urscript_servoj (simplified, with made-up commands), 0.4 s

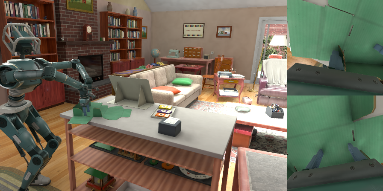R joints 98 7 -125 74 104 -57 61, 528 -34 16, 10 0 -99, 2 -100 0, 80. L joints 97 38 -119 93 102 -58 51, 480 161 27, -1 -17 -99, 2 -99 17, 0. Torso joints 357. Base. Camera 1056 -1677 608, -4 97 -26, 100 4 2
right: servoj([1.7110, 0.1240, -2.1848, 1.2899, 1.8090, -1.0012, 1.0663])
right: rq_move(69)
left: servoj([1.6943, 0.6547, -2.0723, 1.6303, 1.7798, -1.0173, 0.8929])
left: rq_move(255)
set_torso([0.357])
set_base([0.000, 0.000, 0.0000])

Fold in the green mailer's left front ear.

right: servoj([1.6801, 0.1150, -2.1970, 1.2699, 1.7968, -0.9764, 1.0639])
left: servoj([1.6384, 0.5053, -2.0078, 1.5023, 1.8916, -1.0329, 0.8945])
set_torso([0.355])
set_base([0.000, 0.000, -0.0001])
